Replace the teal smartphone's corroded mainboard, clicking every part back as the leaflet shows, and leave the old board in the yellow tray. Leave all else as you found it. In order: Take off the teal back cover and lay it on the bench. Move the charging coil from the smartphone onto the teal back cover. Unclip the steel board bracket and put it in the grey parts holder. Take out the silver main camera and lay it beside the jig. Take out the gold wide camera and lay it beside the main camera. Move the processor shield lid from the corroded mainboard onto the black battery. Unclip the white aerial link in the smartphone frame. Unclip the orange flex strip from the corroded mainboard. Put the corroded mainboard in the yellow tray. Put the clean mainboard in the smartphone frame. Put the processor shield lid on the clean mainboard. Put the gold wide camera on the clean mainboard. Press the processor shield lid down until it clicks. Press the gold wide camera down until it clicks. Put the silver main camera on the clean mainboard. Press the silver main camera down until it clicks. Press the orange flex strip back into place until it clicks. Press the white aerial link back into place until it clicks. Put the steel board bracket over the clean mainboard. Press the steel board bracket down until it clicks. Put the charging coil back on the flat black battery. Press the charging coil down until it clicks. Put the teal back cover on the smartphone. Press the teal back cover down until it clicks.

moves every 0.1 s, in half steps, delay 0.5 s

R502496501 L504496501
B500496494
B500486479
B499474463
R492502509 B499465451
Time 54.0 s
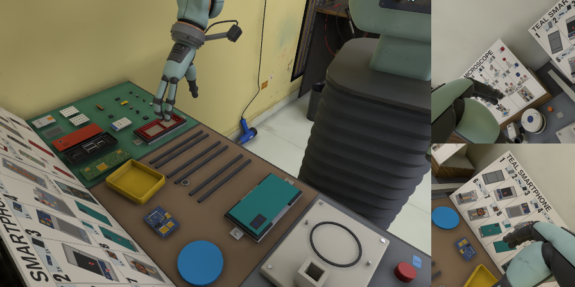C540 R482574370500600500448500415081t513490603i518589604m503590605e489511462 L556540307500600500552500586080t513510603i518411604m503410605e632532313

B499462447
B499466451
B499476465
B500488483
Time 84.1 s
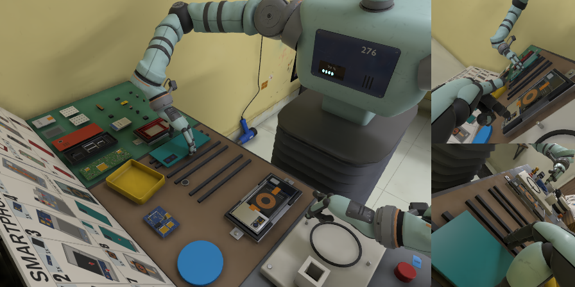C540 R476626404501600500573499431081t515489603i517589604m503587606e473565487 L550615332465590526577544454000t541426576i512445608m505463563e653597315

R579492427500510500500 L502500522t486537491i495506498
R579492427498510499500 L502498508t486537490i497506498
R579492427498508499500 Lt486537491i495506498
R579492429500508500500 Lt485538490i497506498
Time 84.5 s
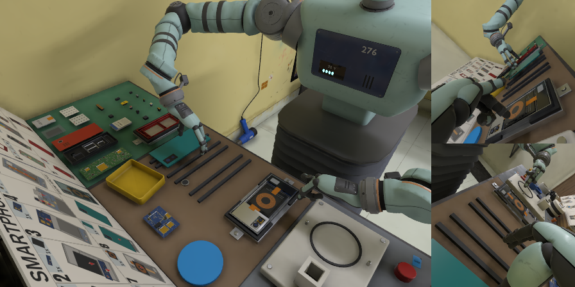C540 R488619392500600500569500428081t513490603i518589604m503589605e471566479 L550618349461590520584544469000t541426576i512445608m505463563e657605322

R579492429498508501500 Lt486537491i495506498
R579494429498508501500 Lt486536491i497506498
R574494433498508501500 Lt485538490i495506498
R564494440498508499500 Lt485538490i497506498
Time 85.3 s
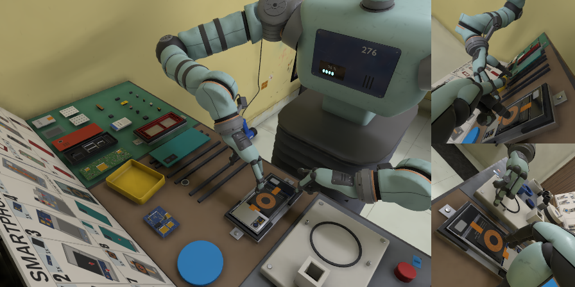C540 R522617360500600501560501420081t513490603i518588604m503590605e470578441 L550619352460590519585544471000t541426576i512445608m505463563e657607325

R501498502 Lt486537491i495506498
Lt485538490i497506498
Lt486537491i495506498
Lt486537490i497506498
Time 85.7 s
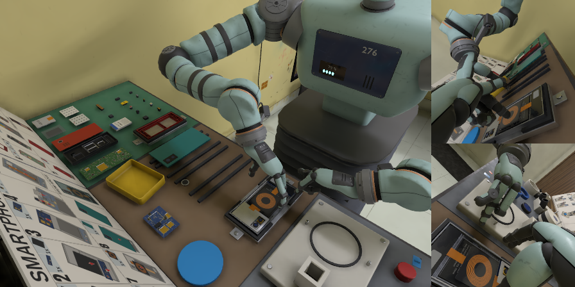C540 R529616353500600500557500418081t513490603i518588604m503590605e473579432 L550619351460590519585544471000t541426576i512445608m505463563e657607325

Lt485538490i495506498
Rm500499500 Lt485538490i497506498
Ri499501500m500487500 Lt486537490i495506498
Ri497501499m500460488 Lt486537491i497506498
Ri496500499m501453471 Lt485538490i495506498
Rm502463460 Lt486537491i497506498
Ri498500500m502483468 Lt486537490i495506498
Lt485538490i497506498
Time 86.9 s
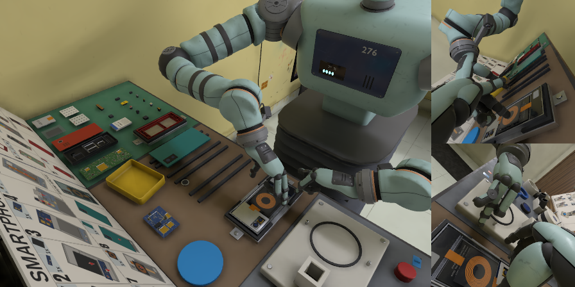C540 R529616353500600500557500418061t513490603i514589604m505538568e473579431 L550619352460590519585544471000t541426576i512445608m505463563e657607325

Lt485538490i495506498
Lt486537491i497506498
Lt486537490i495506498
Lt486537491i497506498
Lt486537490i495506498
Lt486537491i497506498
Lt485538490i495506498
Lt486537491i497506498
Lt486536491i495506498
Lt485538490i497506498
Lt485538490i495506498
Lt486537491i497506498
Lt486537491i495506498
Lt485538490i497506498
Lt486537491i495506498
Lt486537491i497506498
Lt485538490i495506498
Lt486537491i497506498
Rt500505501i499493501 L499498502t486537490i495506498
Rt500510499i499487495 L486502510t485538490i497506498
R501500502t500515493i500484489 L473504516t485538490i495506498
R501510502t500515493i500489494 L461508524t486537490i497506498e452532514
R501520502t501517499i501489502m500500498 L455512525t486537491i495506498e445536520
R501526502t500500498i500500497m499500500 L468520520t485538490i497506498e466526518
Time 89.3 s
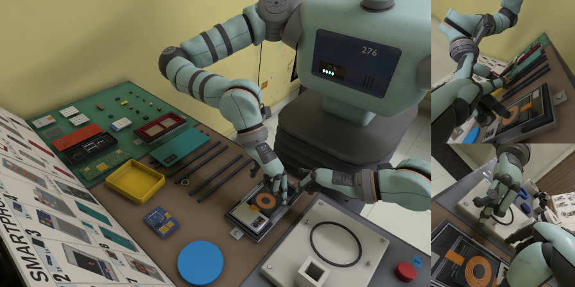C540 R529616353500600500557500418060t513490603i513589604m505537562e473579431 L550619352460590519585544471000t541426576i512445608m505463563e657607325

R502528501t500501497i500501499m500500501 L486524510t486537491i495506498
R502526501t500509496i501491496m500500499 L499520504500498500500t486537490i497506498
R500524500500500500500t500496498i500503498m500500501 L502514501t485538490i495506498
R501520502t500499499i500501499m500500499 L502510501t486537491i497506498
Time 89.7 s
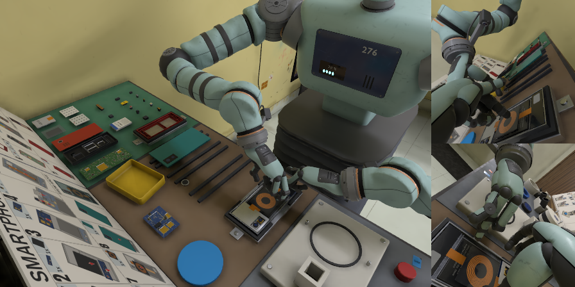C540 R529618353500600500557500418035t513506598i513571597m505537562e473580431 L543621355460590519585544471000t541426576i512445608m505463563e650611326

R501516502t500496496i499503495m500500501 L501510502t486537490
R502512501t500498497i500503498 L500510500t485538490i497508498
R501512502i500503499 L500514500t485538490i498510498
Rt500497499 Lt485538490i498512497
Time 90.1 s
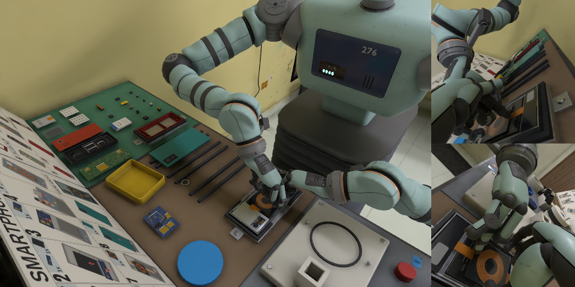C540 R529626353500600500557500418024t513514596i513565596m505537562e475585433 L540627357460590519585544472000t541426576i512445608m505463563e646616330

R498506501t501497500 Lt486537491i498515497
Rt502497500 Lt486537490i499518496
Lt486537491i499520495
Rt501501500i500498499 Lt492539486i500521494
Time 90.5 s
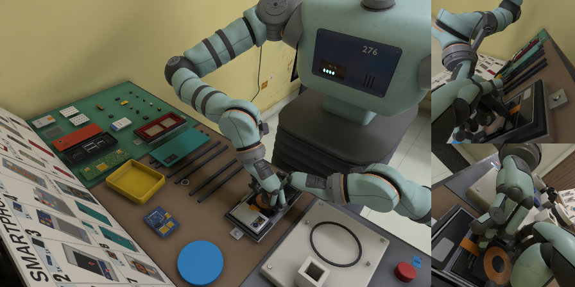C540 R529628353500600500557500418032t512509593i513570593m505537562e476587433 L540627357459589519585545472000t541426576i512444608m505463563e647616331

Rt500505500i500495499 Lt493533496i501521494
Rt501515498i502485497m500500498 Lt494512499i503523493
Rt500514498i501487497m500500497 Lt496504499i502526491
Rt501509499i501491498 Lt497502499i502527491
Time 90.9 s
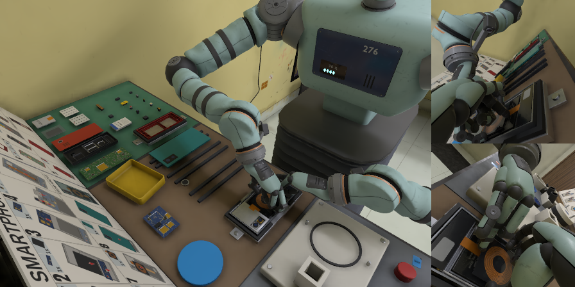C540 R529629353500600500557500418033t513508592i513570593m505537562e476587433 L540627357458589519584546472000t531423578i512444608m505463563e647616331

Rt500508499m500500497 Lt497501500i502529490
Rm500500497 Li494525488
Li493523489
Rt500504499i500494499m500500498 Lt498500500i498523488
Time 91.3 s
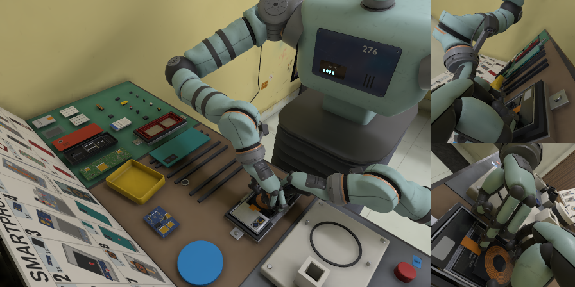C540 R529629353500600500557500418030t513510591i513569592m505537562e476587433 L540627357458589519584546472000t525463567i512446608m505463563e647616331

Li501523488
R500500500m501500500 L500520492t498499500i504520489
R500496500m500500501 Li506520489
Lt499499499
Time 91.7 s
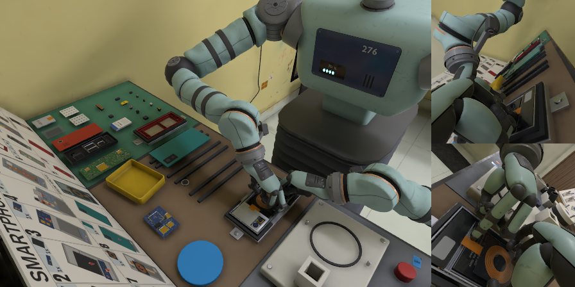C540 R529629353500600500557500418029t512511591i513570592m505537557e476587433 L540627358458589520584546472000t522464568i518458605m505463563e647616331

Lt499499499
R500494500m500500499
R500490500 Li506517490
R499488498 Li506517491
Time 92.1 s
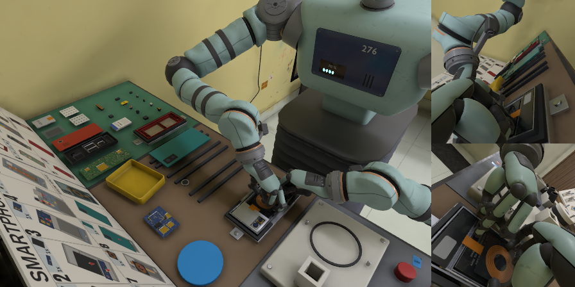C540 R529629353500600500557500418029t512512591i513571592m506537557e476587433 L540626358459589520585546472000t520464568i515463603m505463563e647616331

R501490498
R501490498 Li505516491
R501490498 Li505515492
hold
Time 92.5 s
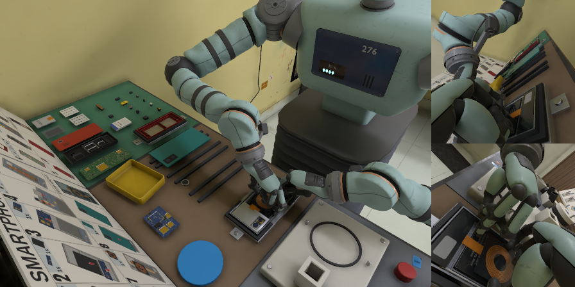C540 R529628354500600500557500418029t513512591i513571592m505537557e475586433 L540626358459589520585545472000t519464568i515464603m505463563e646616331

Li504514493
hold
hold
hold
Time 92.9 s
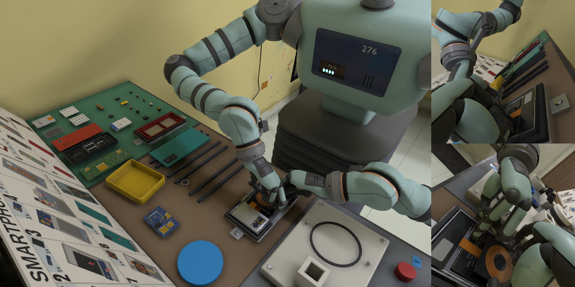C540 R529626353500600500557500418029t513512591i513571592m505537556e475586433 L540626358459589520585545472000t519464568i515464603m505463563e647616331

Li504513493
hold
R501498496 Li503512493
Li503511494
Li502510495
Lt499500500i503510495
R500496500 Li502509495
R497480503 L500518494
R490464509 L498514494i502509495
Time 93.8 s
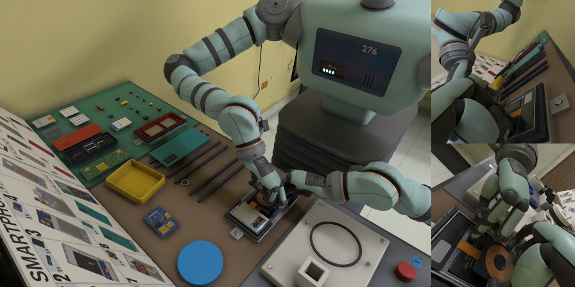C540 R529626353500600500557500418029t513512591i513571592m505537556e475585432 L540626358459589520585546472000t519463567i515463603m505463563e647616331

R466472533 L499510496i502509496
R441488556 L501506496
R429496571 L501504498
R425498574 L501500498
R426500575 L504498499i501506497
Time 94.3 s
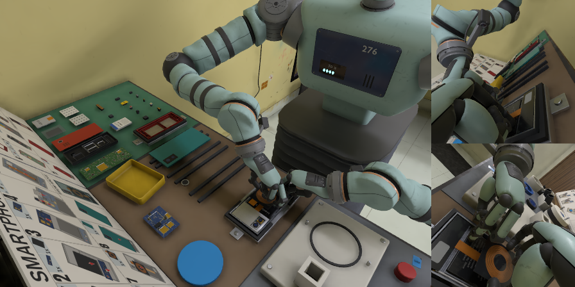C540 R528623354500600500557500418029t513512591i513571592m505537556e474584433 L540626358459589520585545472000t518463567i515462603m505463563e647616330

R426500575 L504492501i501504498
R426500575 L504474499
R427502577 L502460493500504500500i499498501
R426502575 L504468470500516500500i499495503
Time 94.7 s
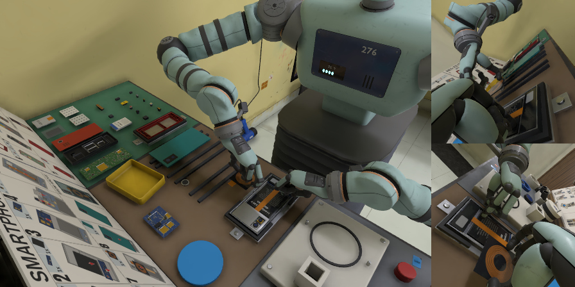C540 R513621368500600499557499418029t513512591i513571592m505537556e468577453 L539626357460590519585544472000t518463567i516466602m505463562e646616330

R424500574 L507482444501528502500e503438437
R425500574 L508488427503532503500i499497501e500442448
R431504570 L508488425503532503500i499496501
R448518552 L507488438501528504500
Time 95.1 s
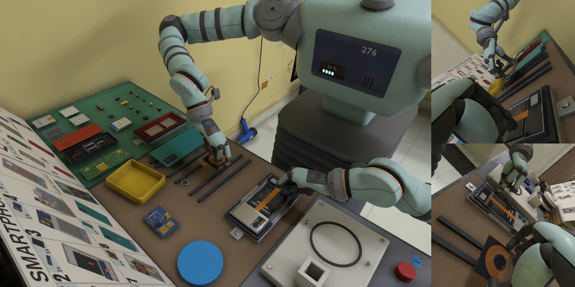C540 R499621382500600499557499418029t513512591i513571592m505537556e468570469 L540622357460590519585544472000t518463567i517469601m505463562e646615329

R470532534 L505490451501524504500i499496502
R486530517 L502492472501514502500
R497522505 Li500499500
R502516501 Li500499500
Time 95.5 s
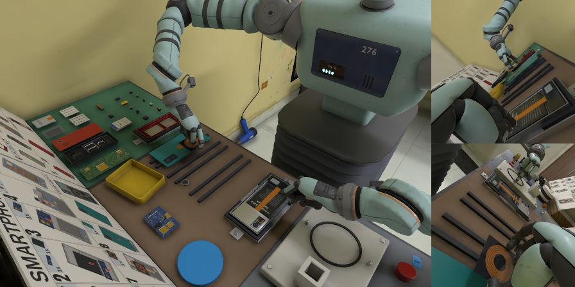C540 R482621399500600499557499418029t513512591i513571592m505537556e472560485 L541619344464589527577545455000t518464568i515463603m505463562e646603317

R504512501
hold
hold
L502498499
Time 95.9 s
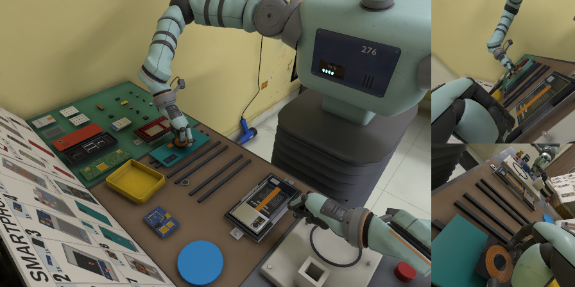C540 R476627405501600500557499418029t513512591i513571592m505537556e475559490 L542617335466588533569547445000t518463567i514460605m505463562e643599313

hold
hold
L502498501
hold
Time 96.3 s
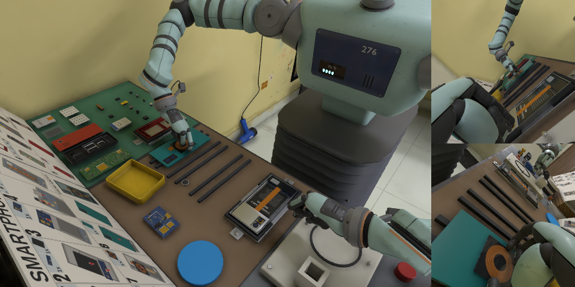C540 R476630405501600500557500418029t513512591i513571592m505537556e475561490 L542617336466588533569547445000t518463567i515459604m505463562e643599313

R501496504 L504498501
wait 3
Rt500502500i501494499
Rt500499501i500497501m500500502
Rt501496502i500501502m500500505
Rt501496502i500503502m500500505
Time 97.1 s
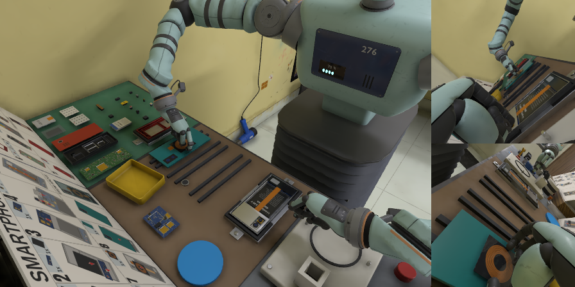C540 R476630405500600500557500418029t513512591i513571592m505537556e475561490 L542617335466588533569547445000t518463567i515459604m505463562e643599313

Rt501496502i500504502m500500504
hold
Rt500497501i500502501
Ri500502501
hold
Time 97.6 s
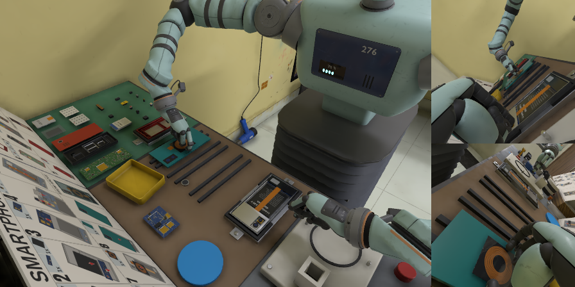C540 R476630405500600500557500418031t513510592i513569593m505537559e475561490 L542617335466588533569547445000t518463567i515459604m505463562e643599313

hold
R502490501t500501498i500498497
R504476499t500508497i501492497
R508462491500504500500t500512497i501488497
R514456483500510500500t501512498i501489499
R529470464498522501500t501510499i501489500 L502498501
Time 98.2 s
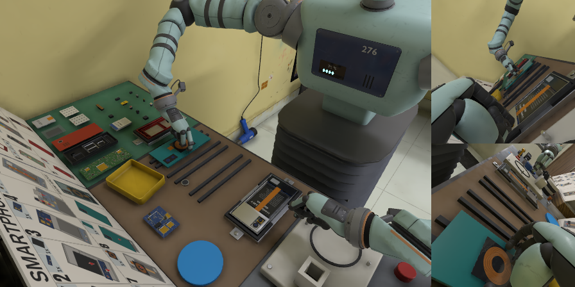C540 R476629405500600500557500418035t513506594i513572595m505537562e475561490 L542617335466588533569547445000t518463567i515459604m505463562e643599313

R545490445496532501500t501509500i501495500
R552500435496536499500i501495500
R553500433496538499500
R554498434496538499500t499500498i501491497m500500499
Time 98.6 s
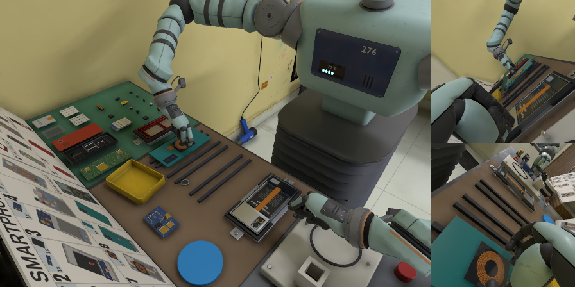C540 R477625404500600500556500417026t513512591i514566592m505537562e475558490 L542617335466588533569547445000t518463567i515459604m505463562e643599313

R554498434496538499500t500496500i500499500m500500501
R554500434494538502500t500500499i500499500e496578435
R551500433494538502500t501507498i501495498m500500499
R551500433494538502500t500501500i499502500m499500500
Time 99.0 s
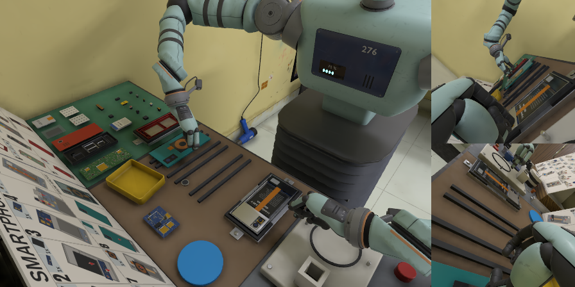C540 R485622393500600499537499407010t514523591i515556592m505537562e472560485 L542617336466588533569547445000t518463567i515459604m505463562e643599313

R551500433496538501500t500500501m499500500
R552500435496538501500m500500501
R554500434496538501500i500502501
R552500435494538502500
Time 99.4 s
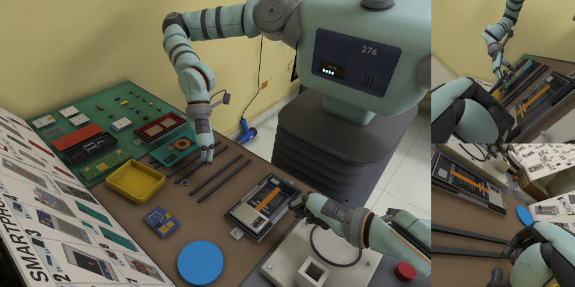C540 R497622377500600496506496400008t514523590i515552591m505536563e470576469 L542617335466588533569547445000t518463567i515459604m505463562e643599313

R549498438494536502500
R541498453496528501500
R528498469499520502500
R516500485
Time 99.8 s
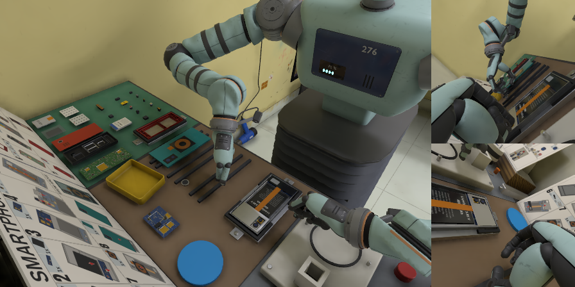C540 R508623362498600493477493403008t514525591i515554591m505536562e475591447 L542617335466588533569547445000t518463567i515459604m505463562e643599313

hold
hold
hold
hold
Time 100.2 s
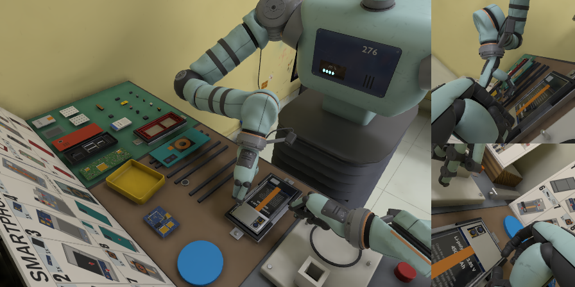C540 R517623350496600491455490411008t514525591i515554592m505536563e484599430 L542617335466588533569547445000t518463567i515459604m505463562e643599313

hold
R499496502 L499496502
hold
hold
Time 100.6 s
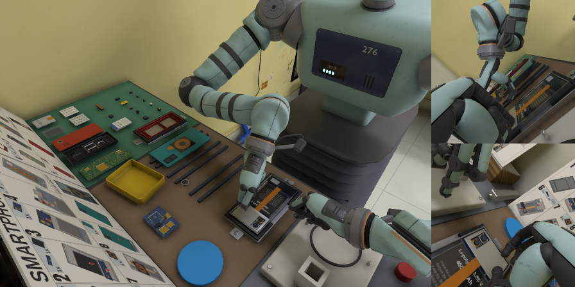C540 R519623348495599491453490412008t514525591i515554592m505536563e485599429 L542617335466588533569547445000t518463567i515459604m505463562e643599313

R501498502
hold
L499498504500502500500
L485502515502504499500
L469508530502506501500
L453512545503510503500
L444518552503510503500
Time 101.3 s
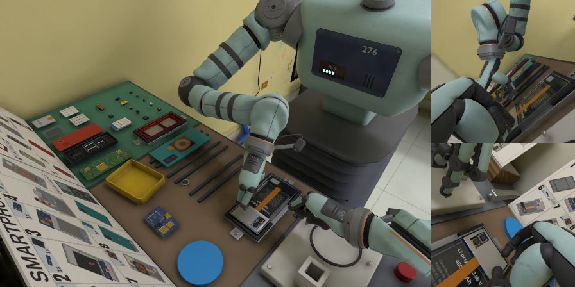C540 R518623348495599491453490412008t514525591i515554592m505536563e485599429 L542617335466588533569547445000t518463567i515459604m505463562e643599313

L459526539501508502500
R501498504 L479528521499504502500
R503508503 L495522510
R505518503 L501514504
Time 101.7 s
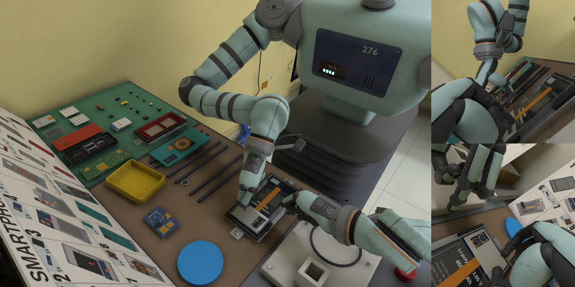C540 R518623348495599491453490412008t514525591i515554592m505536563e485599429 L537619340467587536567548443000t518463567i515459604m505463562e639601314

R503518503 L501510502500500500500
R501512504 L501510502i499497501
R501510502 L501512502
R501508502 L501516502
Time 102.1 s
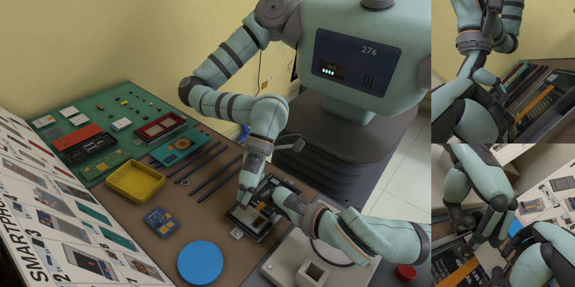C540 R518624349495599491453490412008t514525591i515554592m505536563e485599429 L529625346467587538563550440000t518463567i515459604m505463562e629606317

L499518502
R498500501
hold
Li500501500
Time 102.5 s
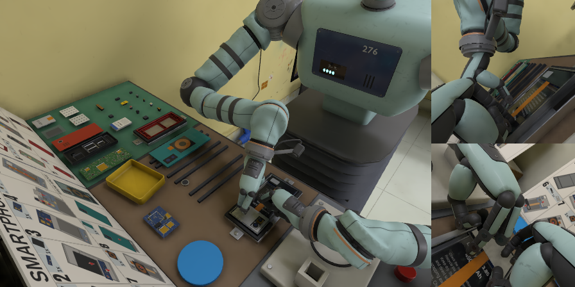C540 R519628349495599491453490412008t514525591i515554592m505536563e486601431 L530627347467586538563551441000t518463567i514458605m505463562e629607318

hold
R495498497 Li500502499
R493498496t501500500 Li501505498
R490500495
R492498494
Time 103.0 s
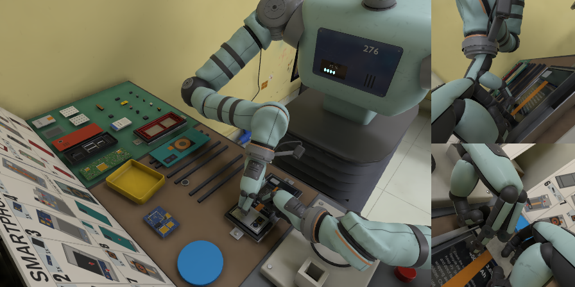C540 R519629349495599491453490412008t514525590i515554592m505536563e486601431 L530627346466586539562551441000t518463567i514456605m505463562e629607318

R495498497 Li501507498
R498496499
R498494501
R498492501 Li501508497
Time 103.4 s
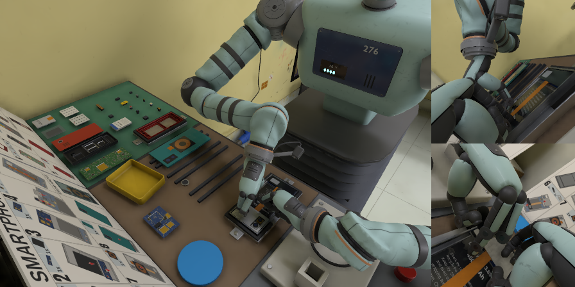C540 R519629348495600491453490412008t515525590i515554591m505536563e486601431 L530627346466586539562551441000t518463567i514457605m505463562e629607318

R499490502t499502500
R501488502
R501488502
R501486502t499502498 Li502508497
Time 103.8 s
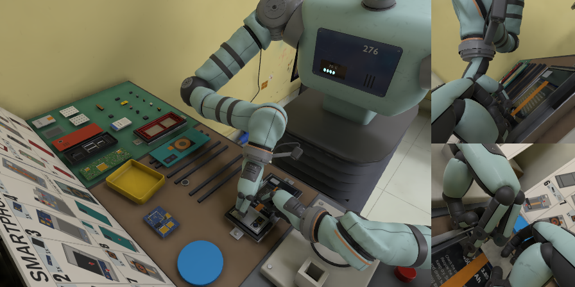C540 R518629348495600491453490412009t515524591i515554591m505536563e486600431 L530627347466586539562551441000t518463567i514458605m505463562e629607318

Rt499502497
Li502509496
Rt500500499
Rt500499500
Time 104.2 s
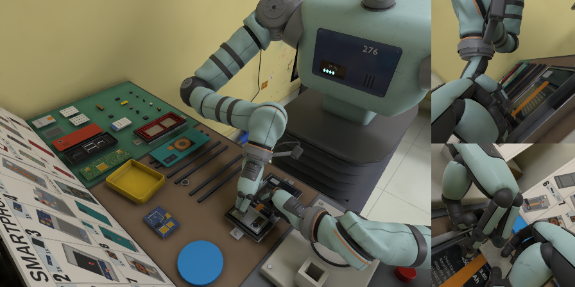C540 R518628348495599491453490412009t515524593i515554591m505536563e485600430 L530627347467586539562551441000t518463567i514458605m505463562e629607318

L501516504
R501502504 L501514504i501511496
R504506505 L501510504
R507506502 L501506504
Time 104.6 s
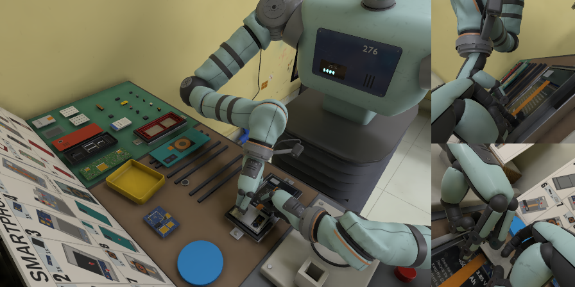C540 R518626348495599491453490412007t514526590i515554591m505536563e485600430 L529627346466586539562551441000t518463567i515458605m505463562e629607318

R509502502e501500496 L503504503i500510495
R511500501e500498494 L502500501i500508496
R512498499 L502498501
R510496499 L502496499i502508496
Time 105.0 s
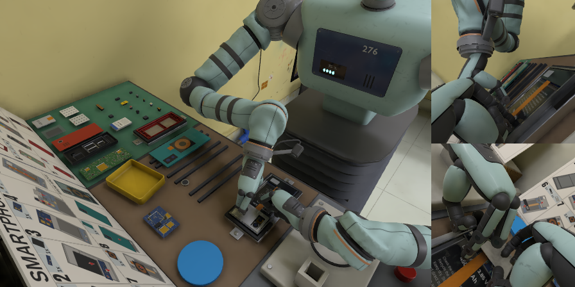C540 R518627348495599491453490412007t514525590i515554591m505536563e485600430 L529627346467586539563551441000t518463567i516458605m505463562e629607318

R508494500 L504492499
R506488500 L511478495499498498500i501504498
R504484499 L523464485499496498500i499497502
R502488499 L543462467498490499500i499493504
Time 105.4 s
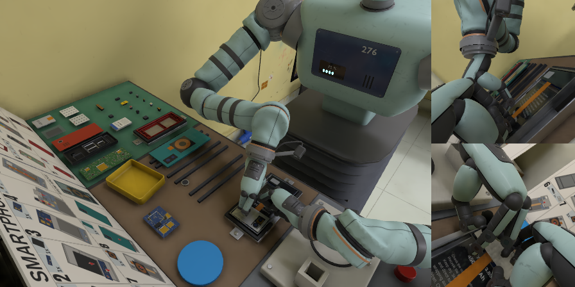C540 R520628348495599491453490412007t514525590i515554591m505536563e486601430 L529626347467586538563550441000t518463567i515463603m505463562e629607318

L561466451497486497500
L569466445496484495500i499497501
R504496501500502500500 L566468448496486495500i499498501
R512490497498506501500 L554474457496488495500
